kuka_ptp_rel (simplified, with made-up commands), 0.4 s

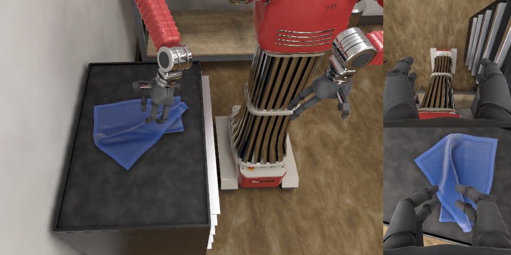R joints -12 116 -2 115 -96 70 17, 404 -553 111, 10 -37 -92, -96 -28 1, 31, tips 18 -24 147, 18 24 147, -18 24 146, -18 -24 147. L joints 100 7 -83 85 -82 98 -11, 467 -57 192, 0 0 -100, 0 -100 0, 126, tips 18 74 147, 18 -74 147, -18 -74 147, -18 74 147. Torso joints 510. Camera 983 -438 908, -55 1 -84, 3 100 0

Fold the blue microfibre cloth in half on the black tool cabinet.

R: PTP_REL {A1 -12.50, A2 0.48, A3 8.81, A4 -15.56, A5 3.76, A6 -7.38, A7 -19.56}
R: GRIP(31.1)
